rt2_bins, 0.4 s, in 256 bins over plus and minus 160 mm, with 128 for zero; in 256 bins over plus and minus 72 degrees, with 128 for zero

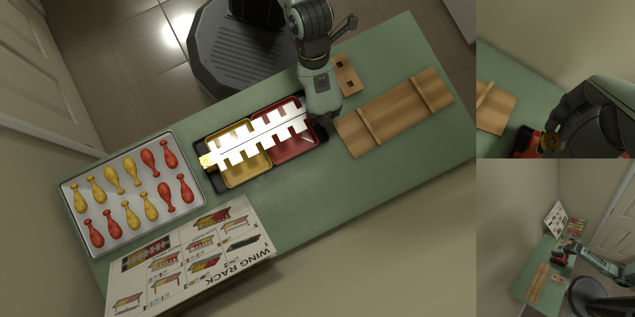R 419 299 1013, 0 0 -100, 82 57 0, 20, tips 18 37 148, 31 77 149, 8 75 149, -13 48 76. Base. Camera 720 199 2028, -11 -5 -99, -31 95 -1

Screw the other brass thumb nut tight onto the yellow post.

0 127 129 128 128 128 95 243 129 128 128 128 128 128 128 128 128 128 129 125 128 128 128
